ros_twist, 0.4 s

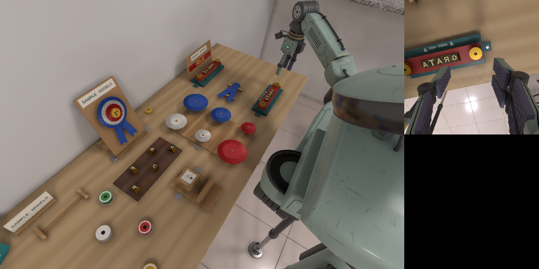R 413 -591 1002, 0 0 -100, -26 -97 0, 61. Base. Camera 293 351 1586, 30 -55 -78, -85 -52 4

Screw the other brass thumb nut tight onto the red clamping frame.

twist: {linear: {x: -0.012, y: 0.038, z: 0.106}, angular: {x: 0.00, y: 0.00, z: 0.00}}
gripper: {position: 0.114}
cmd_vel: {linear: {x: 0.000, y: 0.000}, angular: {z: 0.000}}
